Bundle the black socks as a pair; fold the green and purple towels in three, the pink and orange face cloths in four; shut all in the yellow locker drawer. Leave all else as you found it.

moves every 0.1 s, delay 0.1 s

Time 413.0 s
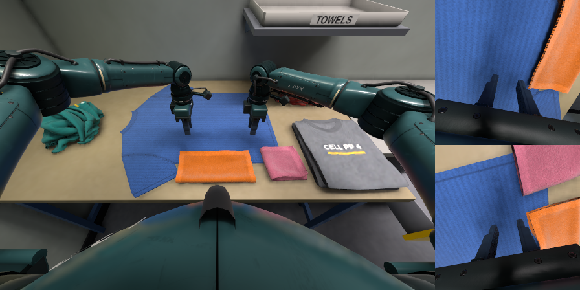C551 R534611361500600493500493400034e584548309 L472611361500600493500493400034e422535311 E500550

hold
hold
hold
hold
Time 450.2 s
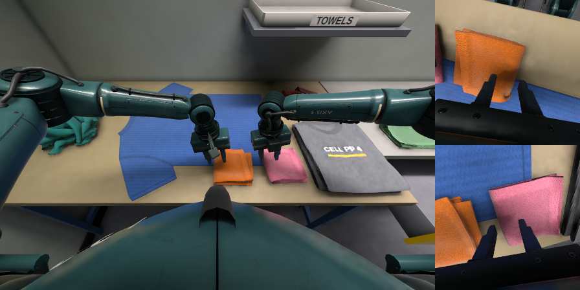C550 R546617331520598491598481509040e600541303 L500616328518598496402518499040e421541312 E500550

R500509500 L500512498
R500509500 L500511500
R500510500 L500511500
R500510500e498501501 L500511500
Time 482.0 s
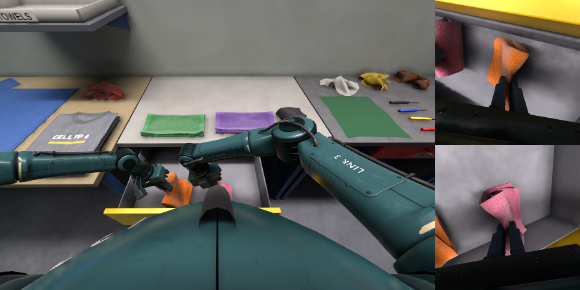C550 R499651318539591489592461505009e542565309 L452651317539592497408539498008e382557281 E500550

R493508500 L492508500
R493508500500500499500 L492508500500500499500
R493508500 L493508500
R493508500500500499500 L493507500500500499500
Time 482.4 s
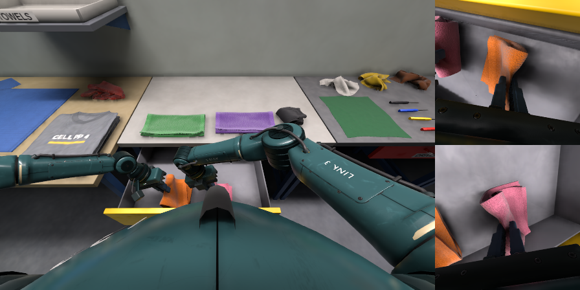C550 R496654318541591488591459505009e537568306 L449654317541591497409541498008e381558280 E500550

R493508500 L493508500
R493508499500500499500 L493508500500500499500
R493507499 L493508499
R494507500 L493507500500500499500
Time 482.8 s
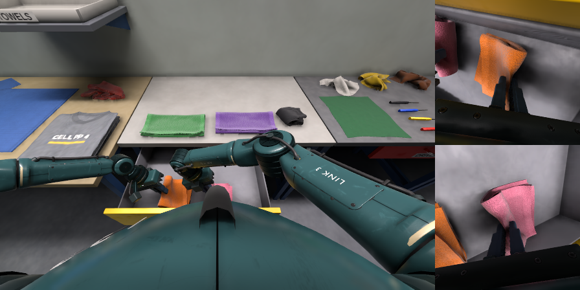C550 R493658317542590488591459505009e532571303 L446657317541591497409541498008e381560279 E500550

R495507500500500499500 L495506500
R496507500 L496506500
R496506500 L496506500
R496506500 L496506500
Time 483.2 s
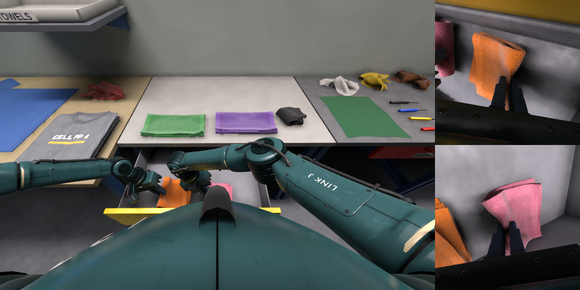C550 R491661317542590488591458505009e528573300 L444660317542591497409542499008e381561278 E500550

R496505500 L496505500
R497505500 L497505500
R499503500 L498503500
hold
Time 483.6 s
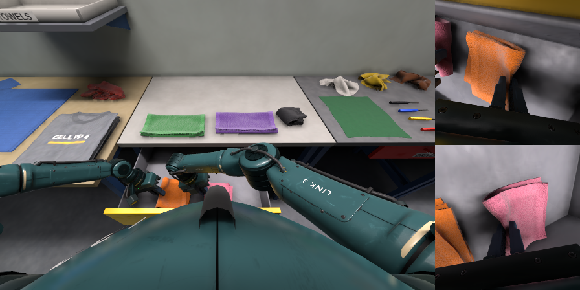C550 R489663318542590488591458505009e525575298 L442663317542591497409542498008e381562278 E500550

R500500500
hold
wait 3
R500500500500500500510 L500501500500500500510
R499500500500500500520 L500501500500500500521
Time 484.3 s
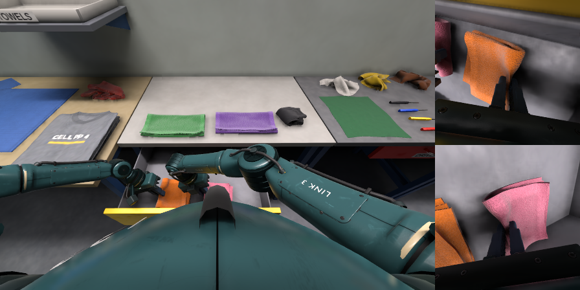C550 R489663317542590488591458505009e525575297 L442663317542591497409542499008e381562278 E500550

R499500500501500501500 L499501500
R497500500501500501515 L498500500500500501516
R495499500500500503500 L495500500500500503500e500495503
R492498499500500504503 L493499500500500504503
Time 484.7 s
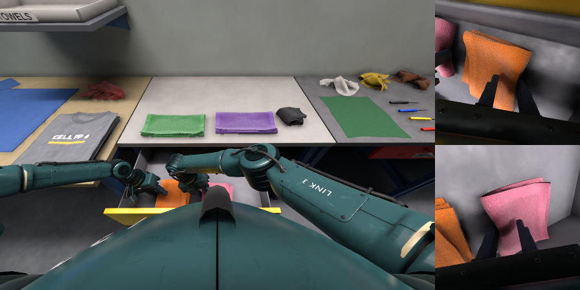C550 R488663318541590489591459505036e525575298 L441663317541591497409541498036e381562278 E500550

R490497500500501506500 L490497501500500506500
R487495501500501507500 L488494500500500507500
R490492501500501507500 L490492500500500507500
R494489500500501507500 L494489499500500507500
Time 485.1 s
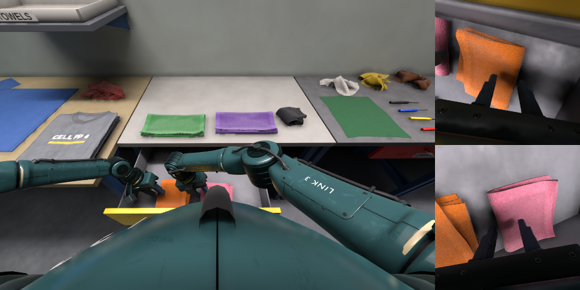C550 R484662317534593489594466504039e526573299 L438662317534594497406534499039e381559278 E500550

R497483500500501507500 L497483500500500508500
R498478500500501507500 L498478500500500508500
R498474501500501507500 L498475500500501507500
R498472500500501507500 L498473500500501507500
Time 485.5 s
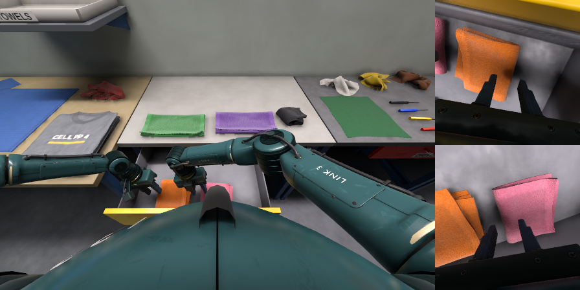C550 R482655317524596488597476503039e534569305 L436655317524597497403524499039e380555279 E500550

R499472500500500506500 L499472500500500506500e497483501
R501471500500500506500 L501471500500500505500e498485501
R503470501500501505500 L503470500499500505500
R505469500500501505500 L505469500499500505500
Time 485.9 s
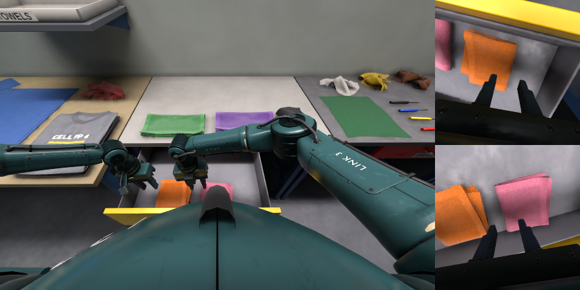C550 R482643317515598489599485502039e543562310 L435643317515599497401515499039e378548278 E500550

R506467500499501505500 L506467500500500505500
R507467500499500504500 L507467500500500504500
R505478500500500502500 L504479500500500503500
R502492500500500501500 L502492500
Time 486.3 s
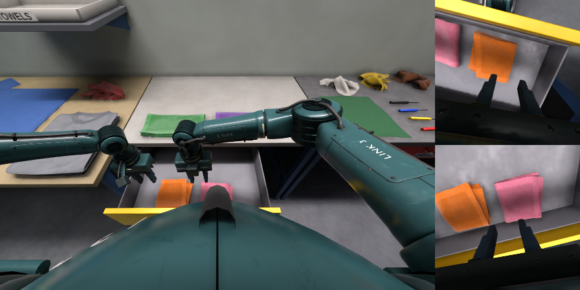C550 R484630317508599488600492501039e552555313 L438630317508600497400508499039e378544278 E500550

hold
hold
hold
hold
R499501499
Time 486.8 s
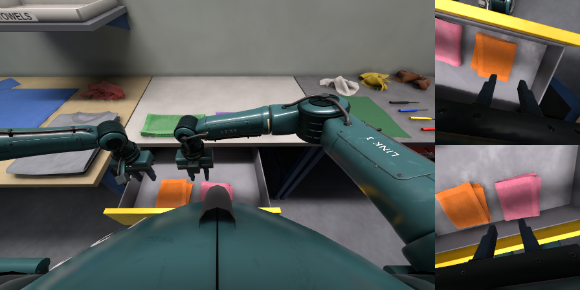C550 R485628317507599488600493501039e553554313 L438628317507600497400507499039e378543279 E500550

hold
hold
hold
R510491505502500501500 L503503503
R520481511505500502500 L506505505501500501500
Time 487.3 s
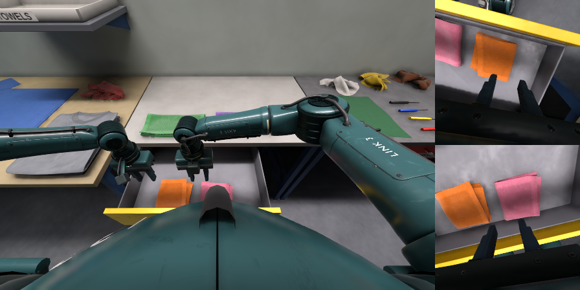C550 R485628317507599488600493501039e553554313 L438628317507600497400507499039e378543279 E500550

R526476515506501503500 L508506506
R525478514505501503500 L507507506502501501500
R524480516506500502500 L506508507502501501500
R523482517506500502500 L507509506502500502500
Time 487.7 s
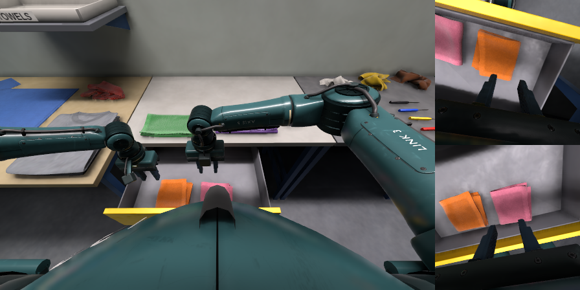C550 R494620322504600495600496500039e565548314 L441630320506600498400506500039e380545282 E500550

R522485518505500502500 L507509506502500502500
R523487519505500502500 L508510506
R523490521505500502500 L508511506501500501500e509502511
R524492523505500502500 L509513506502500501500
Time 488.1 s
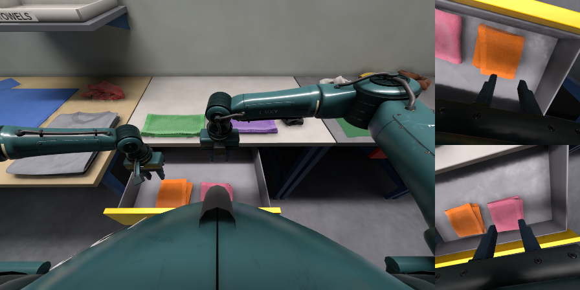C550 R503613330500600503600500500039e575543313 L444634322504600501400504500039e384547286 E500550

R524493527504500502500 L509514507
R524493529504500503500 L510516506
R524493531504500503500 L511517506501500501500
R524494531505499502500 L511519506502500501500
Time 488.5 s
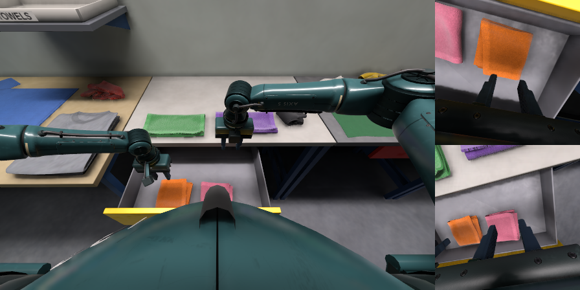C550 R513610340497600509600503500039e585541310 L447640325503600503400503500039e388549291 E500550

R523495532505499502500 L510519506
R521496531504500502500 L508519505
R519496530504500502500 L508518505501500501500
R517497528505500502500 L507518504502500501500
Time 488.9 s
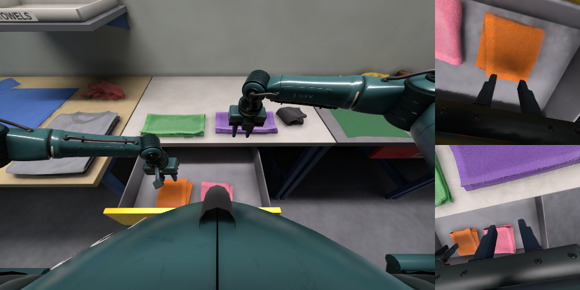C550 R522608353493599515600507501039e591541308 L452648327502600504400502500039e394554295 E500550

R514498525505500502500 L505517503
R512499522504500502500 L502516502501500501500
R508499518503499502500 L501514501
R507500515502500501500 L501513500
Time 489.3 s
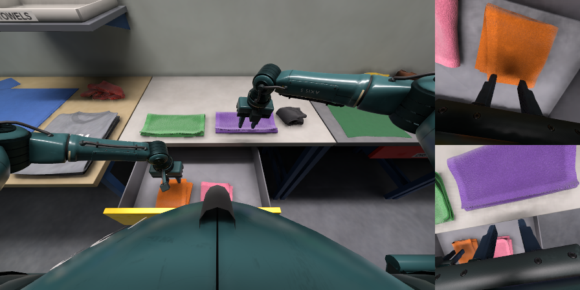C550 R529607364490597522600510502039e593541307 L454655329500600506400500500039e398558297 E500550

R506500514502500501500 L500512500
R506501514502500501500 L500512499
R505501513502499501500 L500511500
R504502511502499501500 L500511500
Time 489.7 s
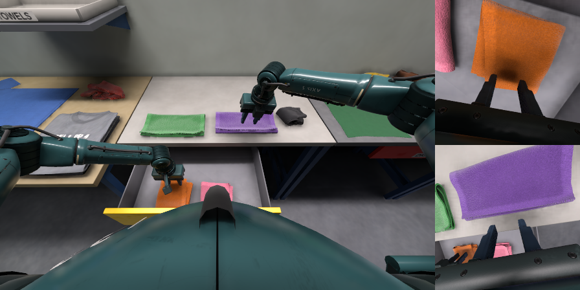C550 R531607370488596524599511503039e593542307 L454660329500600506400500500039e400561297 E500550

R502502509502500501500 L500510500
R502503507502500501500 L499509500
R501502505 L500506500
hold
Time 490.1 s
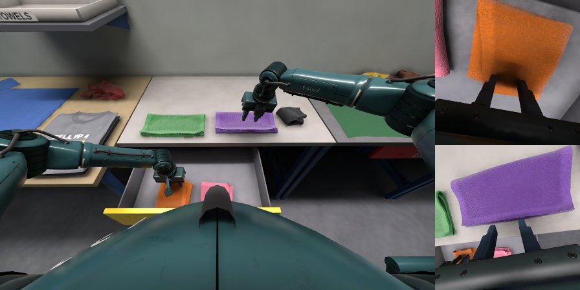C550 R533608374487595527599513504039e592543307 L454664329500600506400500500039e401564297 E500550

hold
hold
L501499499501501500500
L503499498501503500500
L504499497500504500500
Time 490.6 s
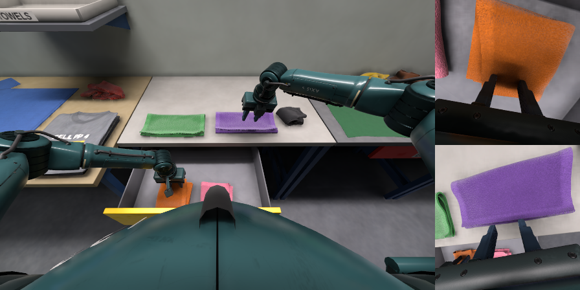C550 R533608375486595527599513504039e592543307 L454665328500600507400500501039e401564297 E500550

L504500497500505500500
L504500497500505500500
L504500497501504499500
L504500497501504499500
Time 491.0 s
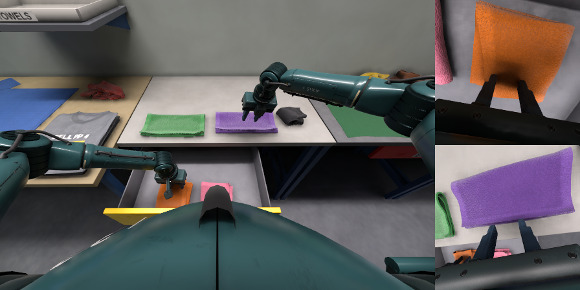C550 R533608375487595527599513504039e592543307 L456665327500600507400500507039e402564298 E500550

L503500497500504500500
L504500497500504500500
L504500497500504500500
L504500497500505500500e503497503
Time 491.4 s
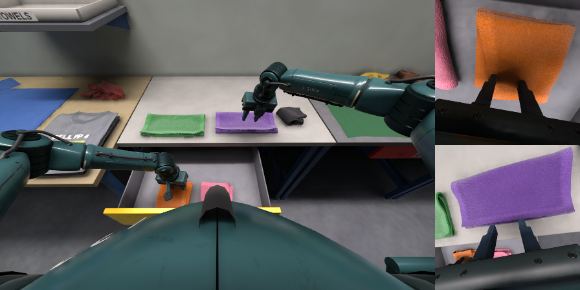C550 R533608375487595527599513504039e592543307 L457665326501600508401500513039e402564298 E500550

L503500497500505500500
hold
hold
L500500500
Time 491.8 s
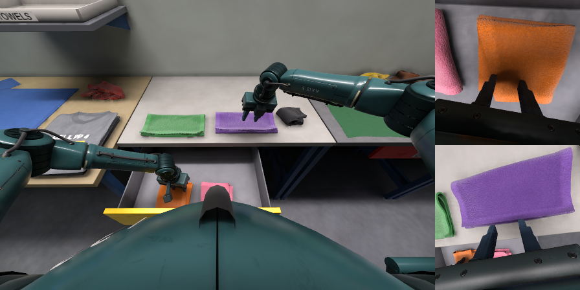C550 R533608375487595527599513504039e592543307 L458665325502600508402501519039e403563298 E500550

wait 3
L500501500499500501500
L500502500
L500502500
L500502500
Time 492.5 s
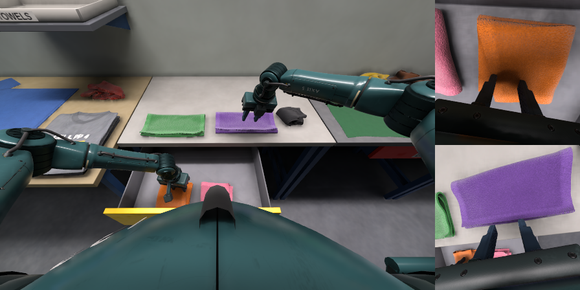C550 R533608375487595527599513504039e592543307 L458665325501600507402500519039e403564299 E500550

L500502500
hold
hold
hold
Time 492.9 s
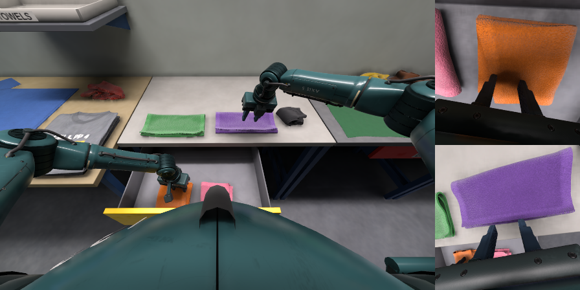C550 R533608375487595527599513504039e592543307 L458666325501600507402500519039e403564299 E500550

L501500499
L502500498500501500500
L503501497500502500500
L503501497500502500500
L503501497500502500500
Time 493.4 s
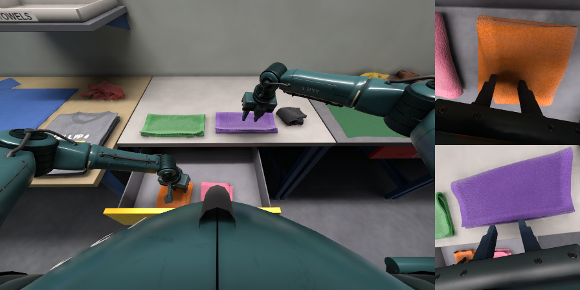C550 R533608375487595527599513504039e592543307 L459666324501600507402500520039e404564299 E500550

L503500498500502500500
L503500498500502500500
L502500498500502500500
hold
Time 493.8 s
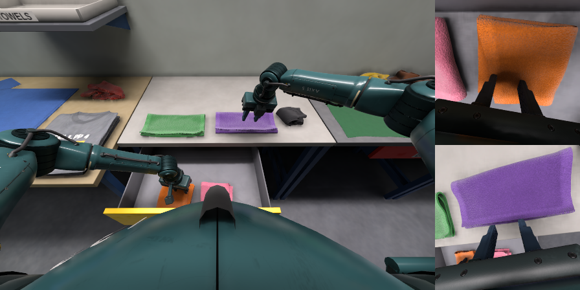C550 R533608375487595527599513504039e592543307 L460666323501600507403500523039e404564299 E500550

hold
hold
L500494500
L500487499500499500497
L500483500500498500500
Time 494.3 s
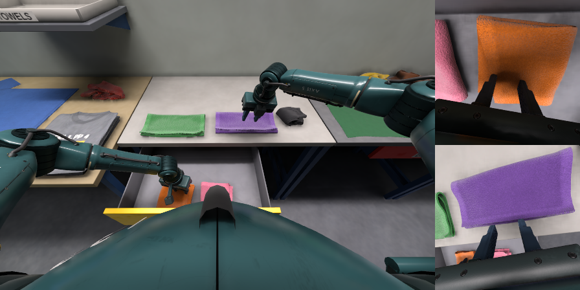C550 R533608375487595527599513504039e592543307 L461665323501600507403500524039e404564299 E500550

L500482500
L500482500500498500500
L500481501500496500500
L500480501499491500500
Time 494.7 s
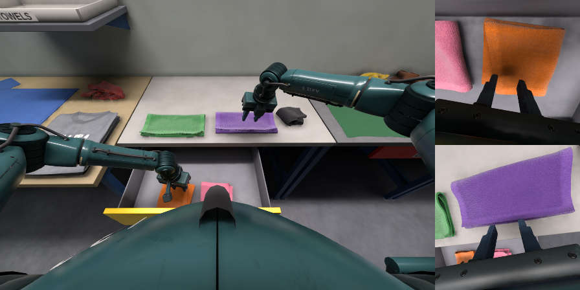C550 R533608375487595527599513504039e592543307 L461658323501600507402500522036e401560299 E500550

L501479501498485499500
L500478502498481499500
L500476503498480500500
L500475506498481500500
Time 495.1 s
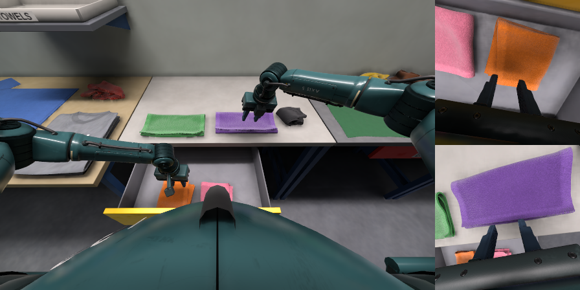C550 R533608375487595527599513504039e592543307 L461649323501600505400501503036e399557298 E500550

L501475506498481500500
L501476507498481500500e498487502
L501476507498481500500
L501477507498481500500
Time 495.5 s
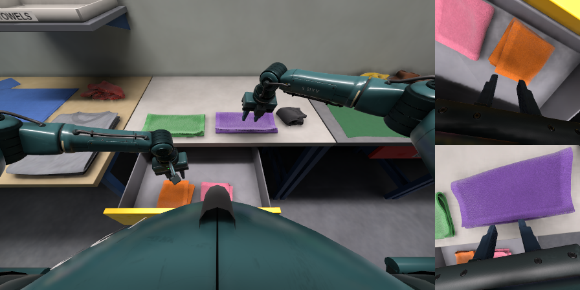C550 R533608375487595527599513504039e592543307 L461639326500600503403501475036e398552298 E500550

L501479507498481499500
L501481508499481499500
L501483508499481500500
L501485508498481500500
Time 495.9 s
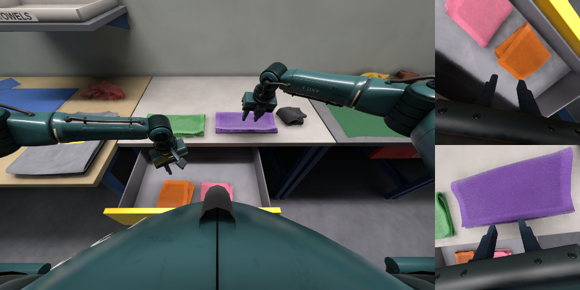C550 R533608375487595527599513504039e592543307 L461630329500600500414500449036e397549299 E500550

L502486508498481499500
L502487509498481498500
L502487509498481499500
L502487510498481499500
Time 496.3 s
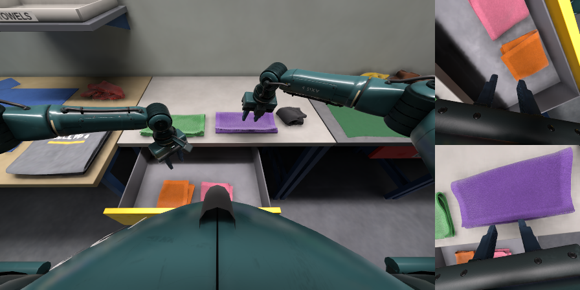C550 R533608375487595527599513504039e592543307 L462624332502600498431500428036e397547299 E500550

L502487510499481499500
L502488510499481499500e503493503
L502488510498481499500
L502488512498481498500
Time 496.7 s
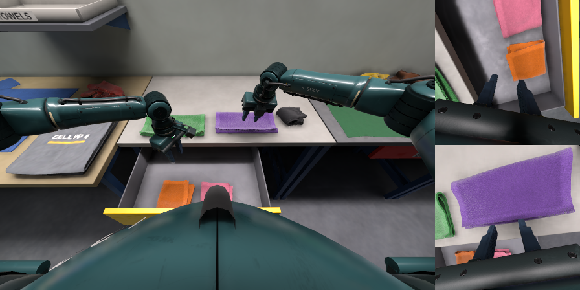C550 R533608375487595527599513504039e592543307 L463619336504600497454499411036e398545300 E500550

L502490511498483498500
L501494507499489499500
hold
hold
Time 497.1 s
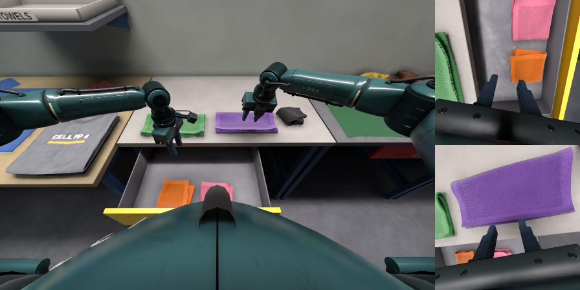C550 R533608375487595527599513504039e592543307 L464614340507600495475497403036e399544301 E500550

L501497505500492500500
L502494510499485499500
L503492512498481499500
L502493512498481499500
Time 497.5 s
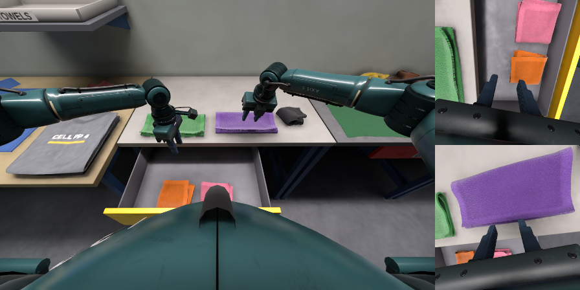C550 R533608375487595527599513504039e592543307 L464613342508600496486497401036e400544301 E500550

L502495512498481499500
L502496513499481498500
L502497513499481498500e503498502
L502499513499481498500e504496503
